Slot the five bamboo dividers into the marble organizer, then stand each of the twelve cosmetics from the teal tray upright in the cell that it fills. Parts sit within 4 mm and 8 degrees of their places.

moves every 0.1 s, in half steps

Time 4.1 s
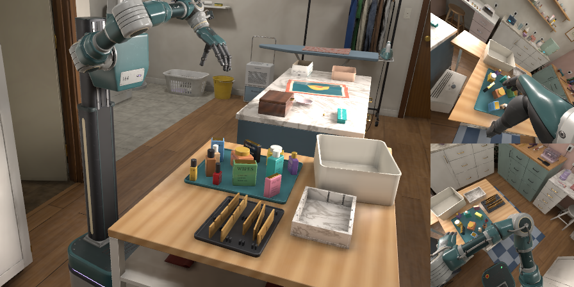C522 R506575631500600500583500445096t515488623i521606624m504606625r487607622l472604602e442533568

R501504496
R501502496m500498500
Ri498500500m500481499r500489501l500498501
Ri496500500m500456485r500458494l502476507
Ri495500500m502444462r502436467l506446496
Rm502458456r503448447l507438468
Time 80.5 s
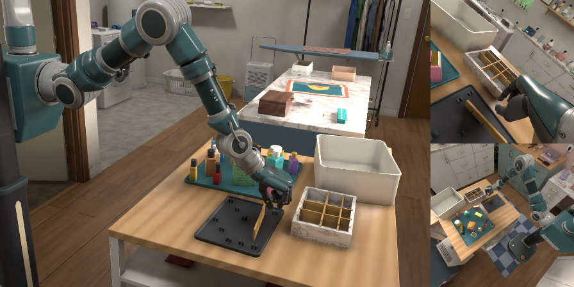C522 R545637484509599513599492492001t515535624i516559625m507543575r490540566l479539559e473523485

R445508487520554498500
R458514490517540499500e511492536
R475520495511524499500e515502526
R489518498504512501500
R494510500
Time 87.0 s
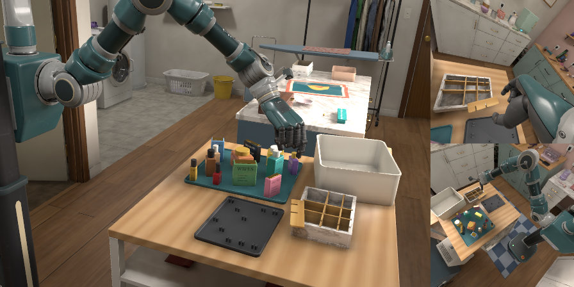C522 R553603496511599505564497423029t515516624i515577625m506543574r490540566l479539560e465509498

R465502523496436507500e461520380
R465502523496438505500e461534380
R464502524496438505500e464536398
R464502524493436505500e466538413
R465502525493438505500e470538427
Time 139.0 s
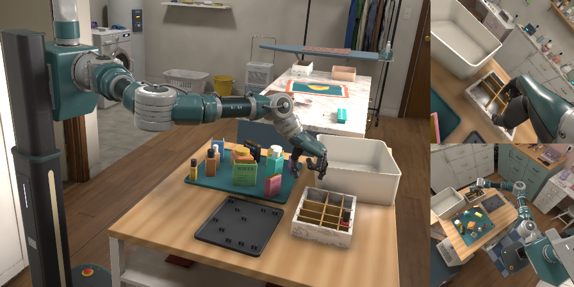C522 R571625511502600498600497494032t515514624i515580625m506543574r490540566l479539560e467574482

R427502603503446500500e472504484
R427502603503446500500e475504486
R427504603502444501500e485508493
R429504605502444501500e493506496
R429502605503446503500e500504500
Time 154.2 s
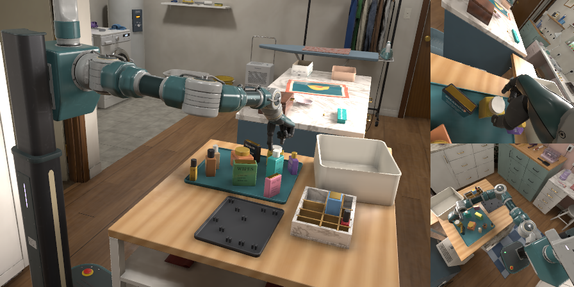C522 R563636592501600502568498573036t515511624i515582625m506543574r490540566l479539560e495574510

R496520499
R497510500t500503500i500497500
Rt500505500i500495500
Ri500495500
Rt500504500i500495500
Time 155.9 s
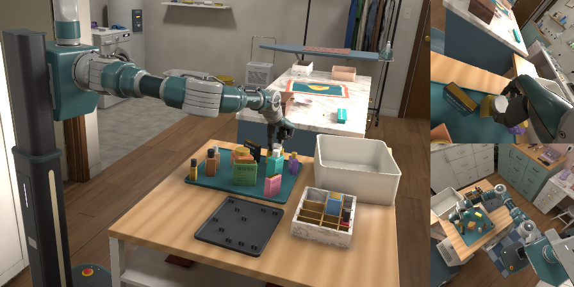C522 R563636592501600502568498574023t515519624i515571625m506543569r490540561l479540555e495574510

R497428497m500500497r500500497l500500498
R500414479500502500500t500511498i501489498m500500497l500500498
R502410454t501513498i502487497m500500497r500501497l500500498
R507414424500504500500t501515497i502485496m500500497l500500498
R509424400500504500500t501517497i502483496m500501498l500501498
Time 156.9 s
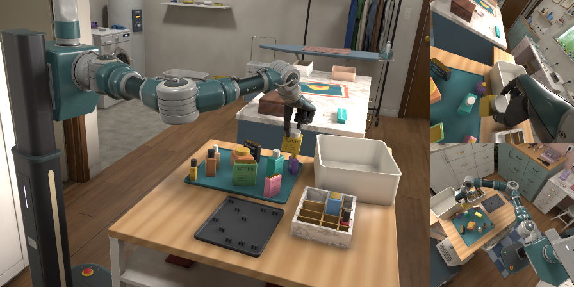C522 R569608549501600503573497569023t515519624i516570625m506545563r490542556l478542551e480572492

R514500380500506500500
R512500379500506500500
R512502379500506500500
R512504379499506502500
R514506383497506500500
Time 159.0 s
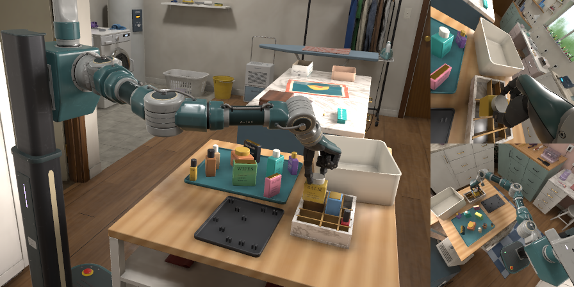C522 R576623500506600496578498562023t515519624i516570625m506545563r490543556l478542551e473578486

R499530502
R497514503
R496504502
hold
hold
hold
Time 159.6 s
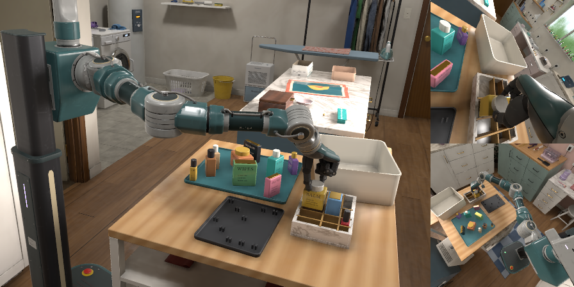C522 R576627500507600496578497562023t515519624i514570625m506545563r490543556l478542551e473579487

R499502502499496502500
R499504502499492502500
R497508503
R496510502
R496510502
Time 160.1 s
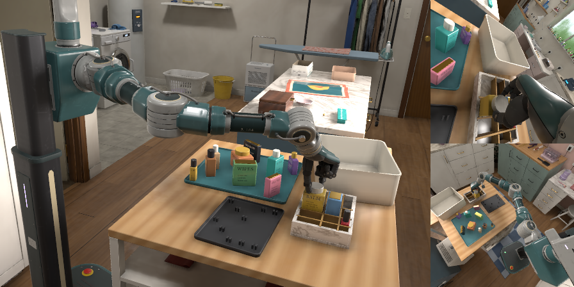C522 R576629500506600496576498565023t516519624i514570625m506545563r490543556l478542551e474579487

R497510500
R497512500500498500500
R497512500
R497512503500500500500t500520495
R497512503
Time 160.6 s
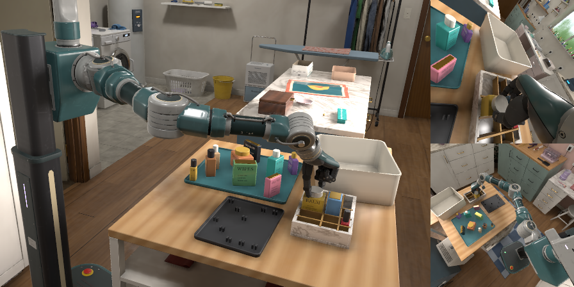C522 R576632500506600496575498566023t515519624i514570625m506545563r490543556l478542551e475580488

R496512502
R497510500
R497512500
R499512502
R497512503
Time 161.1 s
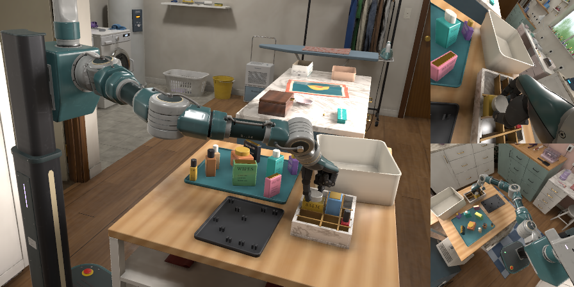C522 R576635500506600496576498565023t515519624i514570625m506545563r490543556l478542551e475580488

R496510502
R496510502
R497510500
R499512502
R497512503
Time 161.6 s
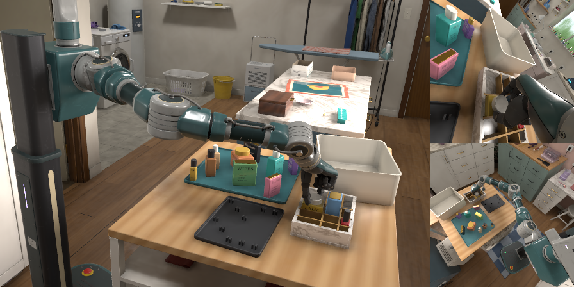C522 R576637500506600496576498565023t514519624i514570625m506545563r490543556l478542551e475581488

R497500500
R497498500
hold
hold
hold
hold
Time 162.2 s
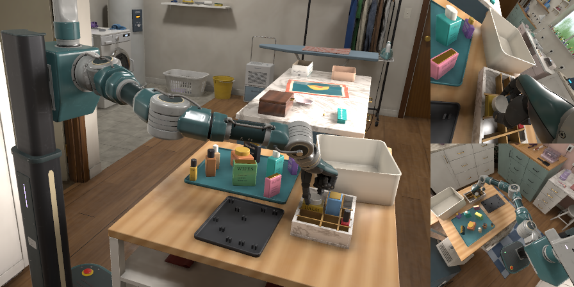C522 R576637500506600496576498565023t514519624i514570625m506545563r490543556l478542551e475581488

Rt500514497i502487497
Rt500504500i501496500
Rt500499500i500501500
Rt500499500i500501500
R497502500t500498500i500502500
Rt500498500i500502500
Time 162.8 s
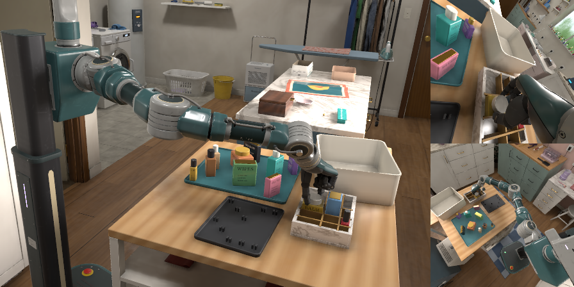C522 R576637500506600496576498565027t514517624i514573625m506545563r490543556l478542551e475581488

Rt500495500i500506500m500499502r500499502l500499501
R497500503m500499506r500499504l500499504
Rt501498500l500499503
Rt501501500i501501500m500500506r500499506l501499505
R497498500m500500506l500500503
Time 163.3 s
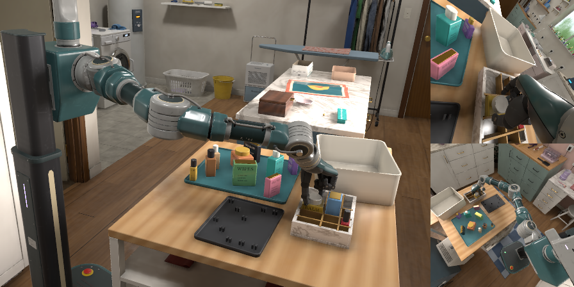C522 R576637500506600496576498565032t515514624i515578625m506544570r490541562l478540556e475581488

R497488500r500500504l500500503
R496474502t500504500i500496500m500500504r500500504l500499503
R493460505500498500500t500505500i500495500l501499503
R484454510500492500500t500505500i500495500
R462468523500478500500t500504500i500495500
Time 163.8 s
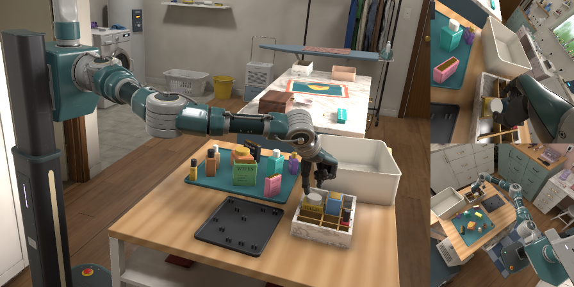C522 R574629501506600496573498568024t515519624i515574626m506544574r490541566l479539560e474579487

R439486540502462501500t500504500
R415496556503448503500t500502500i500496500m500500499r500500499
R399498566503438503500t501509499i501490498m500500497r500500497l500500498
R392500571503432503500t500501500i500498500m499500500r500499500l500499500
R392502571503430503500i500502500m500500501r500500501l500500501
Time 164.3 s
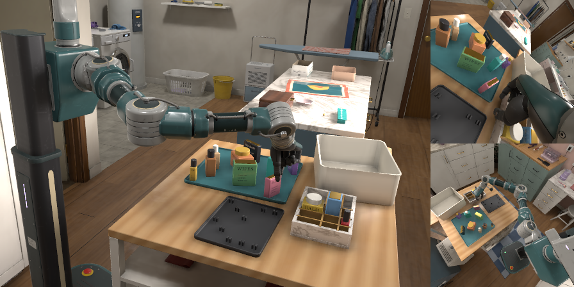C522 R551628516506600500530498595014t516525624i516566625m506544573r490540565l479539559e464582481

R391502572502430504500l500500501
R392502573502430504500i499503500e488512495
R391502572502430504500
R392502573502430504500
R391502572500430506500
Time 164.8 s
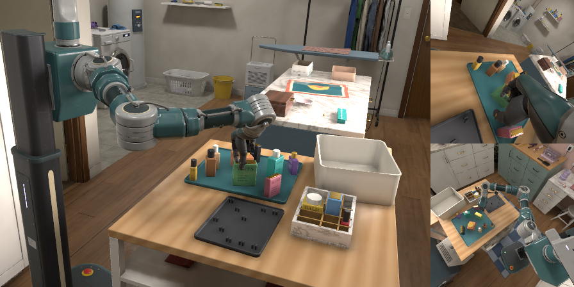C522 R523628534503600503469498595019t515523624i515570625m506544574r490541566l479539560e458584478

R392502573500430506500
R392502573500430506500e519496508
R393504572500432506500e521500510
R401508566499438504500e528496513
R418512556499448504500e531494516
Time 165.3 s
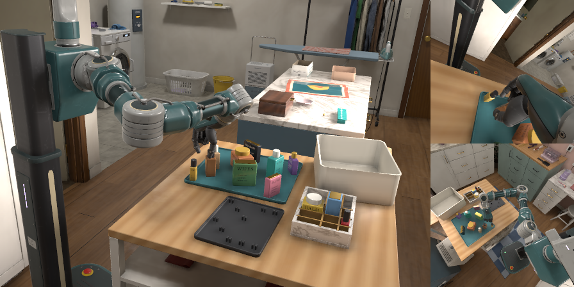C522 R496629551498600502422497562019t515523624i515571625m506544574r490541566l479539560e461583480

R443518538499464504500
R469518521500480503500
R485514508
R495506503
hold
R499502502
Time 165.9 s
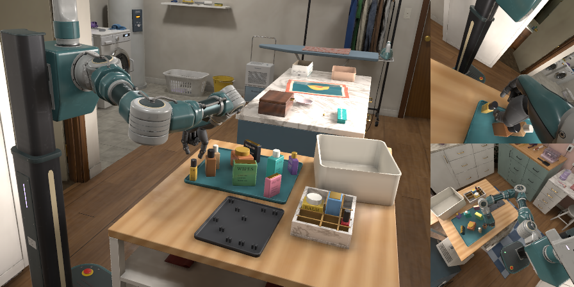C522 R491631555496600501415496552019t515523624i515571625m506544574r490541566l479539560e465582481

hold
hold
R499502502
R500502503
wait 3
R497510497
R497520495
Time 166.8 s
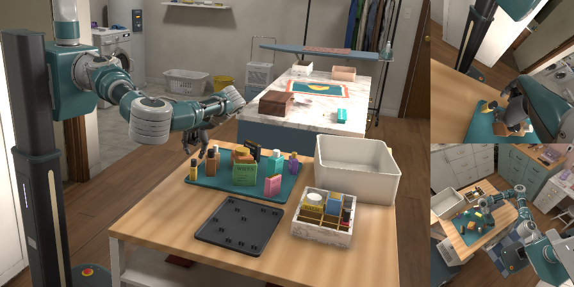C522 R491632555496600501415496552019t515523624i515571625m506544574r490541566l479539560e465582482

R498530496
R498534499
R500526500
R499514502t500503500i500498500
Rt500505500i500495500
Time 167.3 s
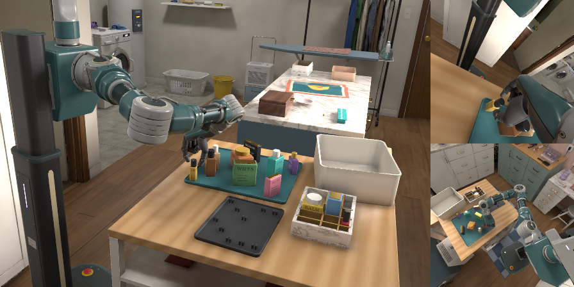C522 R491638554496600501415496552019t515523624i515570625m506544574r490541566l479539560e465581482

Rt500505500
Rt500505500i500495500
Rt499504500i500495500
Rt500504500i501495500
Rt500504500i501495500
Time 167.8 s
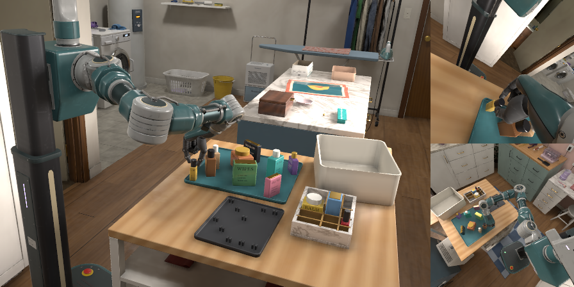C522 R491638554496600501415496552008t515530624i515563625m506544574r490541566l479539560e465581482

Rt500504500i500495500
Rt500506498i500494498m500500499r500500499l500500499
Rt501512496i502487495m500500497r500500497l501500497
R500500500t502518494i503482493
R500492500t502518494i503483494m500500497r500500497
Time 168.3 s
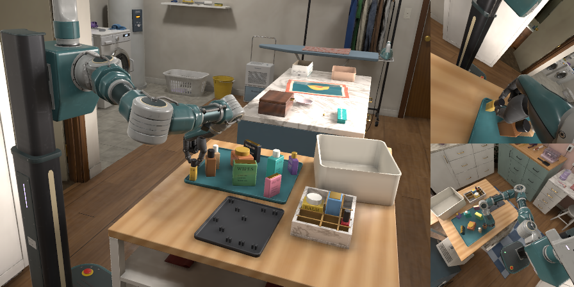C522 R491638554496600501415496552005t515532624i516560625m507544572r490540564l479539557e465581482

R499478502t502519494m500500497r500500497l501500497
R501454498500504500500m500500497
R508436494500510500500m500500497r500500497e488506492
R523434480500524500500t502518494m500500497r500500497l500500498e478514489
R537444466500538500500
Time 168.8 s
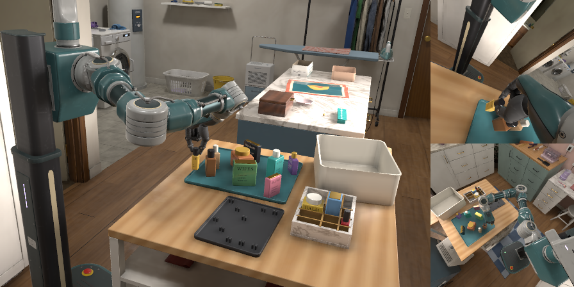C522 R493626552497600502419496559005t515532624i516561625m507544568r491540560l480539554e463583480

R553464453500552500500i503482493m500500497r499501497l500501498
R563484446500560500500
R568494442500564500500m500500497l500501499
R567500444500566500500
R565502443498566499500m500501498r500501499l500501499e474506491
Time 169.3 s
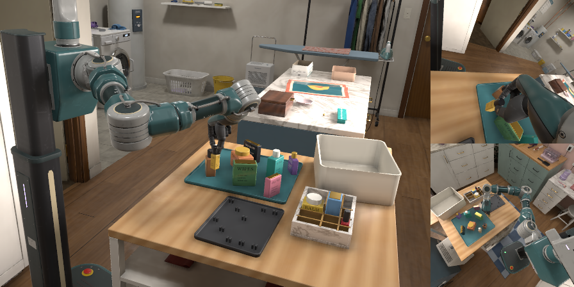C522 R510620538497600504460495592005t515532624i516560625m507544564r490541557l479540552e453583476

R565502443498566499500e480506493
R567500444498564499500e484502494
R567502444498564499500i503483494r500501499l500501499e490500497
R568502445498564499500e490496497
R567502444498566499500
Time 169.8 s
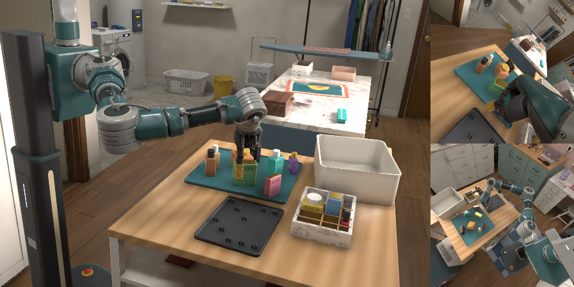C522 R527620523500600504518496598005t515532624i517561625m507545563r490542556l478542551e449584475

R567500444498566499500
R567500444500566497500
R568502445500564497500
R568502445498564499500
R570500446498566499500
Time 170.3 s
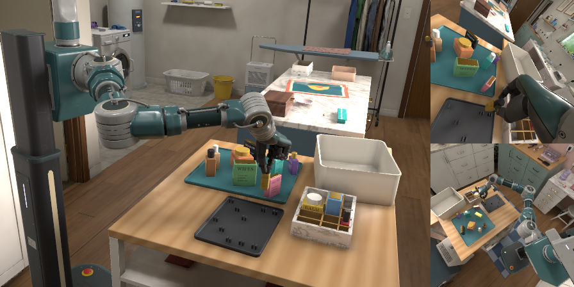C522 R545620508502600504569496572005t515533624i517561625m507545563r490542556l478542551e448581474

R570500446498566499500
R567500447498566499500
R568500448498564499500e536472513
R567500447498564499500e544476517
R568500448498566499500e550478522
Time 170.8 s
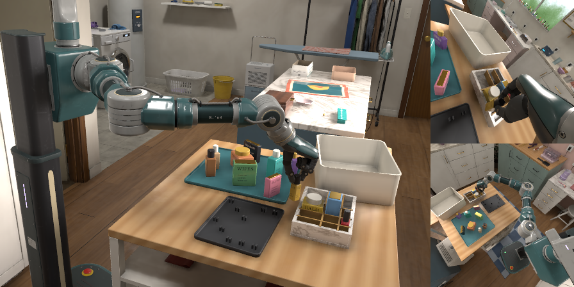C522 R563620493504600503598496521005t515533624i517561625m507545563r490542556l478542551e456574476

R568500448497566500500e559472530
R568500448497566500500t503518494r500501500e571478537
R568502448497566500500
R568502448497564497500
R560510454496558499500
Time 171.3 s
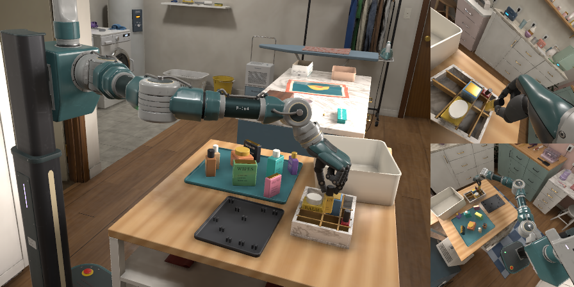C522 R582620478504600500593496463005t516533624i517561625m507545563r490543556l478542551e472569486

R551518462497548500500
R534522476497532500500
R516520490498518499500
R504512498498508499500
hold
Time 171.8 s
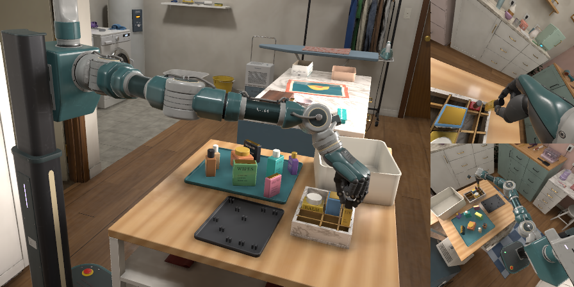C522 R590624471504600499580496440005t516533624i517561625m507545563r490543556l478542551e484571496

hold
hold
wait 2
R495500503
hold
hold
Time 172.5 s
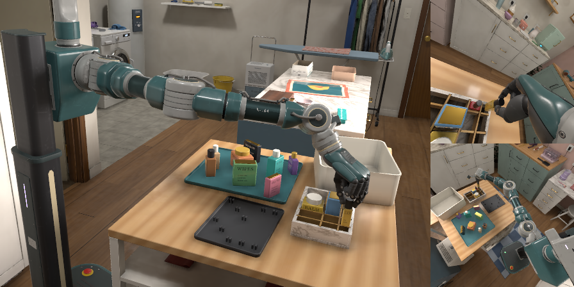C522 R590625471504600498580496440005t516533624i517561625m507545563r490543556l478542551e484571496

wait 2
R495502506499504502500
R495506509497508500500
R498510509497506500500t504518494
R497512503499504502500
R496512502
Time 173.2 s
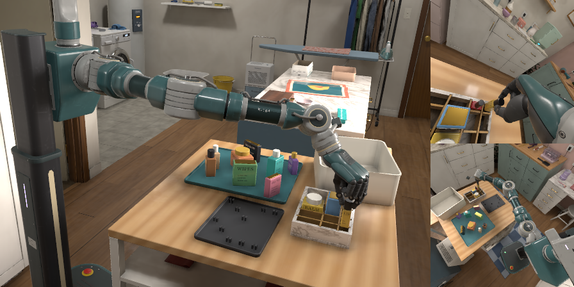C522 R590626472503600497578496437005t517533624i517561625m507545563r490543556l478542551e485571497

R496512502
R496512502
R496512502t500517494
R496512502
R496510502
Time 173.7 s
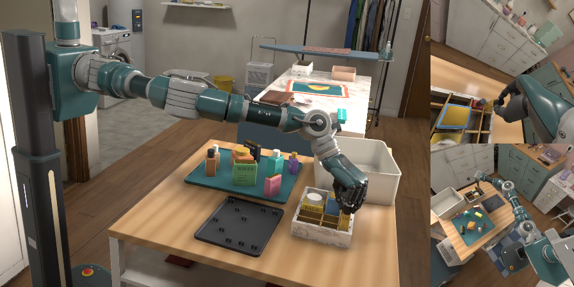C522 R590630472503600497578496437005t518533624i517561625m507545563r490543556l478542551e485571497

R496510502
R496512502
R497512503
R497512503
R496512502
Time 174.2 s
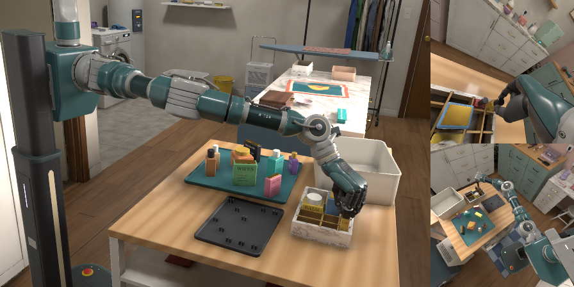C522 R590633472503600497578496437005t517533624i517561625m507545563r490543556l478542551e486572498

R494510500
R496510502
R496512502
R496512502
R496512502
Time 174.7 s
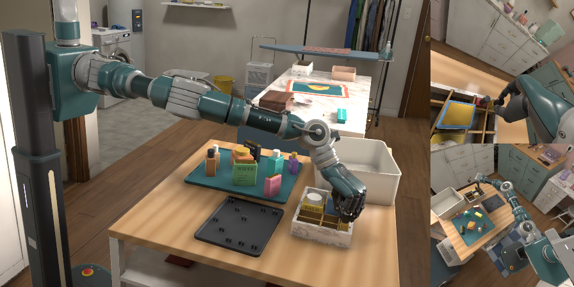C522 R590636472503600497578496437005t517533624i517561625m507545563r490543556l478542551e486572498

R496512502
R496512502
R496510502
R496500502
hold
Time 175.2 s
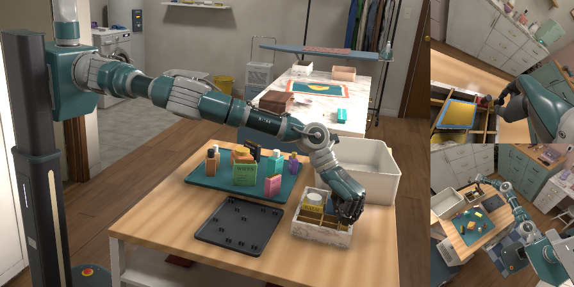C522 R590637472503600497578496437005t517533624i517561626m507545563r490543556l478542551e487572499

hold
hold
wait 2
Rt499513496i501485495
Rt500505498i500494498
Rt500499500i500501500
